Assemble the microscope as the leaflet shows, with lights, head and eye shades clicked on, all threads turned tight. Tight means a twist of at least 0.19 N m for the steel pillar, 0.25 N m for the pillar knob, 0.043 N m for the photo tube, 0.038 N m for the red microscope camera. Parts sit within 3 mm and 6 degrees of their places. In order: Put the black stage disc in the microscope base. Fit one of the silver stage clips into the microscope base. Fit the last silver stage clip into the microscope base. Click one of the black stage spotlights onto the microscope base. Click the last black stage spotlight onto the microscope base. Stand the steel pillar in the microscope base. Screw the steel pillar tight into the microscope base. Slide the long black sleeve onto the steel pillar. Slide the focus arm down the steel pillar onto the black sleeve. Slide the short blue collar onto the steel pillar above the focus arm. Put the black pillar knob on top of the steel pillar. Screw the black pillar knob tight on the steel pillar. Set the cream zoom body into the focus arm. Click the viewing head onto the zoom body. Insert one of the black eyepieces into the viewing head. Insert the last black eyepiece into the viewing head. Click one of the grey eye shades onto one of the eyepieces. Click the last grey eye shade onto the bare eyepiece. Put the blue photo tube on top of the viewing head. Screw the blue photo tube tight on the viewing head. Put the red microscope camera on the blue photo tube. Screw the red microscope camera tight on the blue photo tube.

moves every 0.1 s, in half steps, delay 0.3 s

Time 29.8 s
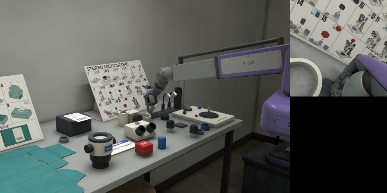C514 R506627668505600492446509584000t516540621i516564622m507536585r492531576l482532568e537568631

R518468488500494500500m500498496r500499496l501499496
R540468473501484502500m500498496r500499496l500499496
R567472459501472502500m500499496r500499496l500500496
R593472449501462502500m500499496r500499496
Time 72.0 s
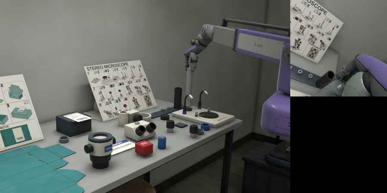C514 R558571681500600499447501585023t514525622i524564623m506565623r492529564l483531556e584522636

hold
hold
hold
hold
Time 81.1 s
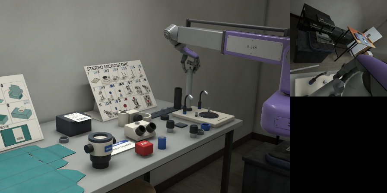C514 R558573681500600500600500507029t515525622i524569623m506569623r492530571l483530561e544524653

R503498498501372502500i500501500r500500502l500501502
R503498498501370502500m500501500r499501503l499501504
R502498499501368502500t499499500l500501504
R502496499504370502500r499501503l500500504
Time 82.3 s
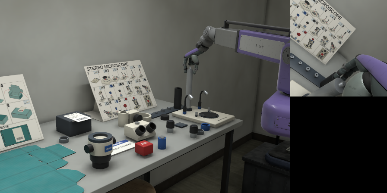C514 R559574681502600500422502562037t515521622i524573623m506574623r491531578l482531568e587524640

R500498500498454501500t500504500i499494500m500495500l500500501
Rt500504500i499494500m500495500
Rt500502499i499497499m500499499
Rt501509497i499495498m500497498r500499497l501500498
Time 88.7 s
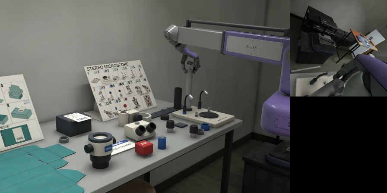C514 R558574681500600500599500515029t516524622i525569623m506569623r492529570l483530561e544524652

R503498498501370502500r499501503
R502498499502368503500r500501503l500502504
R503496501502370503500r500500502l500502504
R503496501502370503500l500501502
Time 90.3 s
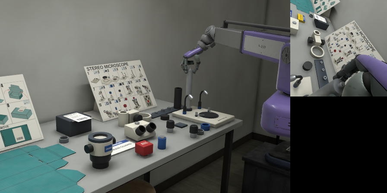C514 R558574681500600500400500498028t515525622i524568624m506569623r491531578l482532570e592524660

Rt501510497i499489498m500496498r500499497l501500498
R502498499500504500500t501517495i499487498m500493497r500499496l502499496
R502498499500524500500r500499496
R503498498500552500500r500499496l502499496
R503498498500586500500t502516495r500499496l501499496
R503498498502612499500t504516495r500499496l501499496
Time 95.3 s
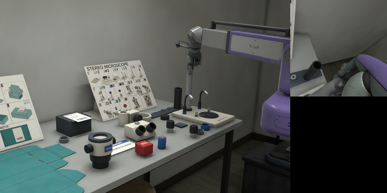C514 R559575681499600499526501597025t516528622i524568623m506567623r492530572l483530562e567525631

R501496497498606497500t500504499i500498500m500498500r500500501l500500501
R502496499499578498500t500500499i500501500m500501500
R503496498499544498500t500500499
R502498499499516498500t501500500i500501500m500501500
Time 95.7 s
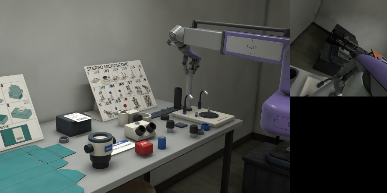C514 R558575681499600501591501541025t516527622i524568623m506567623r492528568l483530558e548525644

R502498499497480499500t501500500i500502500m500502500
R502498499498448501500t501498500i500504500m500504500
R503498498500414500500t500497500m500504500
R502498499500388500500t500497500
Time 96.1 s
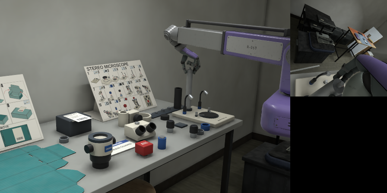C514 R559574680500600501600500505028t515525622i524569623m506568623r492529570l483530560e544525653

R502498499501372502500t499498500m500502500r500501503l500501504
R503496498501368502500i500501500r500502505l499501505
R503496498503370501500m500501500r500502505
R502496499504370502500l500500505
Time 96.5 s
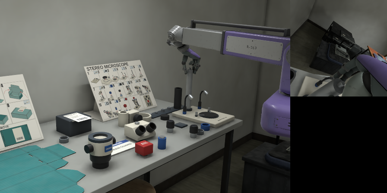C514 R558575681500600499584501554035t516522622i524573623m506572623r492529570l483530560e550525641

R502498499502372503500r499501503l500501506
R503496501502370503500
R504496502502370503500r500500502
R502496503501370504500l500501502
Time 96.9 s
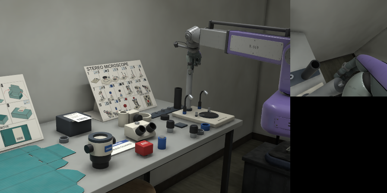C514 R559575680501600498510502599037t515521622i524574623m506574623r492531575l483531565e570525631

R499496503501368504500
R499496503501372504500t500501500i500498500m500498500
R501496502499394503500t500505500i500495500m500495500
R501496502498422504500m500495500
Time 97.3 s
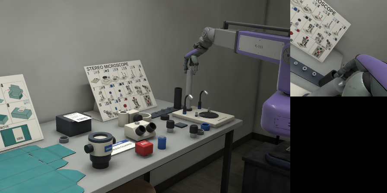C514 R559575680502600499429502571037t515521622i524574623m506574623r491531579l482532570e588525640

R500496500497456502500t500504500i500495500m500495500
R501498497498482501500t500504500i500495500m500495500
R501498497t500499500i500499500m500499500
Rt500506498i499497499m500497498r500500498l500500499
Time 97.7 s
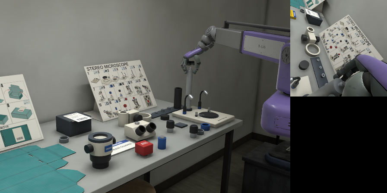C514 R559574681501600501400501505029t515525622i524570623m506570623r492531579l482532570e592525658

Rt501512496i499494498m500494497r500499496l501499497
R502498499500512500500t501516495i499492498m500492497l501499496
R502498499500536500500r500499496l502499496
R501498497500570500500i499492499r500499496l502500496
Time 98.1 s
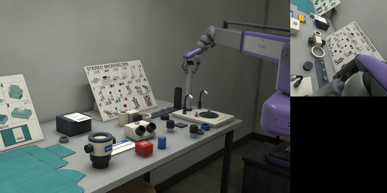C514 R558574681500600500400500498027t515526622i524568623m506568623r492531578l482532570e592525661

R501498497500600500500r500499496l501500496
R502498496502620499500t502514496r500499496l501499496
R502498496502628499500t503515496r500499496l500499496
R501498497502630499500t503514496i498492498m500492497r500499496l500500497
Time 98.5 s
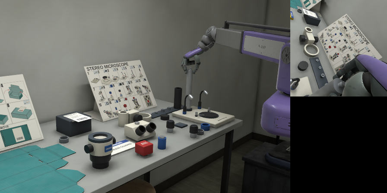C514 R559575681500600499402500521025t515527621i524567623m506567622r492530574l483531565e592525655

R501498497502630499500m500491497r500499496l500500498
R501498497503630498500i498491498r500499496l500500498
R501498497503630498500
R501498497502630496500
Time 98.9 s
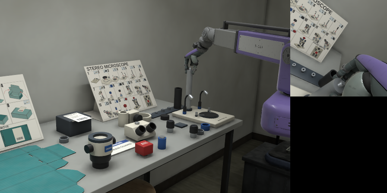C514 R559575681500600498451502587024t515528621i524568623m506568623r492529569l483530559e584525636

R502498499501632497500r500501498
R502498499501630497500
R502498499499630498500
R501498497498616497500t501507498i499496499m500496499r500500499
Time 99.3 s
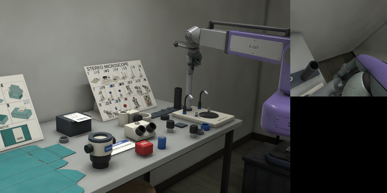C514 R559575681498600499537501593024t516528621i524568623m506567623r492528566l483530557e564525631

R501498497498592497500t500501500i500501500m500501500r500499500
R502498499498562497500t500500499
R502498499497532499500t500499500i500501500m500501500
R502498499497498499500i500501500m500501500
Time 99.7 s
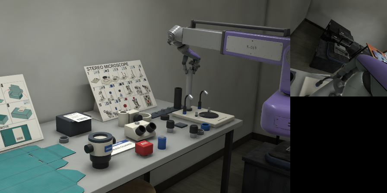C514 R558575681499600501595501533025t516527622i524568623m506567622r492528565l483530557e547525646

R502498499500464500500t501500500i500502500m500502500
R502498499500430500500t501497500i500504500m500504500
R503498498500398500500
R503496498500380500500m500503500r500501502l500500502
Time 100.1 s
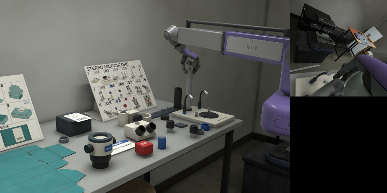C514 R558575681500600500600500507029t515525622i524570623m506569623r492528566l483530557e544525653

R503496498501370502500t499499500r499502505l500500505
R502498499501368502500t499499500r499501505l499501510
R502498499503368501500m500501500r499502508
R502496499504370502500
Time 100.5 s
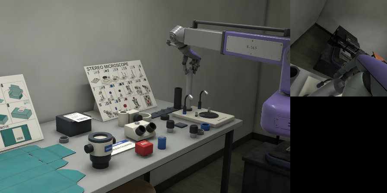C514 R559575681500600499577501563035t516522622i524573623m506573623r492528566l483530558e552525639

R503496501502372503500
R504496502502372503500r500501502l500501502
R504496502502370503500l500501502
R501496502501370504500l500501502
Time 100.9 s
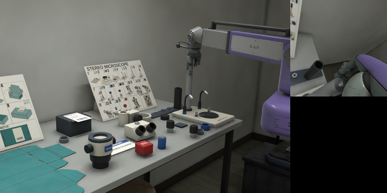C514 R558575680501600498498502600037t515522622i524573623m506574623r491530575l482531567e573525631

R501496502499370503500l500501502
R499496503499382503500t500503500i500497500m500497500
R500496500498404504500t500504500i500496500m500495500
Rt500504500i500495500
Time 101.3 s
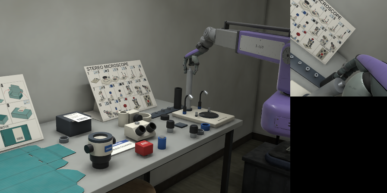C514 R559575681502600500422501563037t515521622i524573623m506574623r491531578l482532569e589525642

R502498499498506501500t500503500i500495500m500495500
R502498499500560500500t500503500i500495500m500495500
R501498497500600500500t500503500i499500500m499500500
R502498496500622500500t501504499i499497499m500498499l501500500
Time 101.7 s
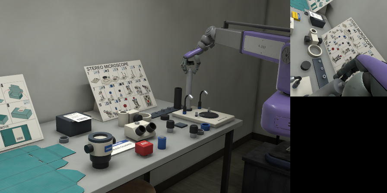C514 R559575681500600500400500504029t515525622i524570623m506570623r491531578l482533570e592525659

R502498496502630499500t502511497i499494499m500494498r500499496l501499497
R502498499503630501500t502515495i499490498m500490496l502499496
R502498499504628499500t502513496i498490498r500499496
R501498497503628498500t502514496i498489498m499490497r500499496l502500496
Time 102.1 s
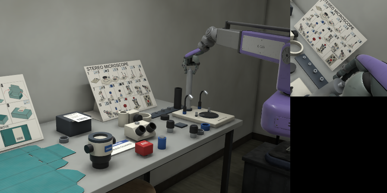C514 R559575681501600498419501558027t515527622i524569623m506569623r491531578l482533570e590525644

R501496497502628496500r500499496l501499496
R502496499501630497500r500499496l501499496
R502498499501632497500r500499496l501499496
R502498499501630497500r500499496l501500497
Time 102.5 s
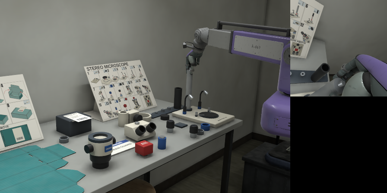C514 R559575681499600499493501600025t515528621i524568623m506568623r492530574l483531565e575525631

R501498497501630497500r500499496l500500497
R501496497501618497500t500508498i499495499m500496499r500500499l500500499
R502496499498594497500t500501500i500501500m500501500r500501502l500500502
R502496499498560497500t500499500l500500502
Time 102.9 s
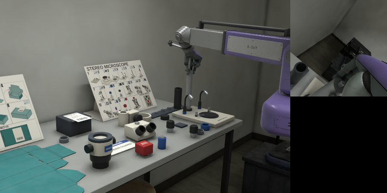C514 R558575681498600500573502568024t516528622i524567623m506567623r492529569l484530559e554525637

R502498499499530498500i500501500m500501500l500500502
R502498499499496498500t501500500i500501500m500501500
R502498499498464501500t501500500i500501500m500502500
R502498499498432501500t501496500i500505500m500505500
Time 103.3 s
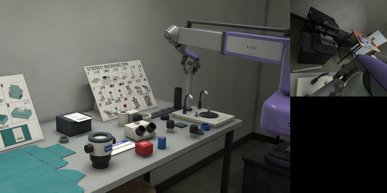C514 R558575681500600501600500509027t515526622i524569623m506568623r492529570l483530560e544525652

R503498498500400500500t500495500m500505500r500501503l500500504
R503498498500378500500t500497500i499504500r500500504l500500505
R503498498501370502500t499499500i499501500r499501506l499501507
R502496499501370502500r499501503
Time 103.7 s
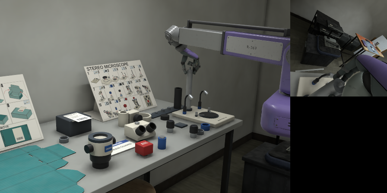C514 R558575681500600500596501528031t516524622i525571623m506570623r492529570l483530560e546525648

R502496499504370502500m501500500r500501502l499502504
R502496499504370502500r500501501l500501502
R504498499502368503500l500501502
R504496502502368503500r500500501l500501502
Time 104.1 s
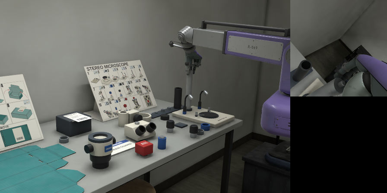C514 R559575681500600498542502591038t515521622i524574623m506574623r491530576l482531567e562525633

R502496503501370504500
R501496502501370504500
R501496502501370504500
R501496502501384504500t500504500i500494500m500496500
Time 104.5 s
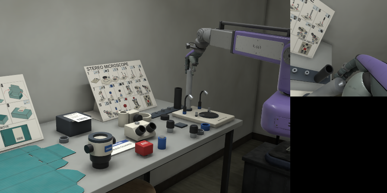C514 R559575680502600499456502590038t515521622i524574623m507574623r491531578l482532570e582525634

R498496501499406503500t500505500i500492500m500495500
R500498500498440501500t500505500i500492500m500495500
R500498500498470501500t500504500i500493500m500495500
R502498499t500499500i500498500m500495500
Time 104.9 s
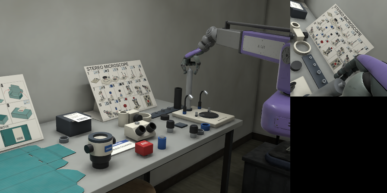C514 R559575681501600500403501525036t515522622i524573623m507573623r491531579l482533570e592525653

Rt500503499i499494499m500499499r500500499
Rt500511497i499491498m499497498r500499497l501499498
R502498499500504500500t501517495i499488498m499494497r500499496l501499496
R502498499500524500500t501517495m500492498r500499496l502499496
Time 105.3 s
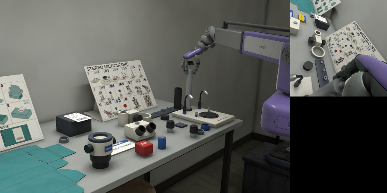C514 R558575681500600500400500497027t515525622i524567624m507567623r491531579l482533570e592525661

R502498499500552500500i498488498r500499496l502500496
R503498498500586500500m500493498r500499496l502500496
R503498498500612500500t503517495r500499496l501499496
R503498498502626499500r500499496l500499496
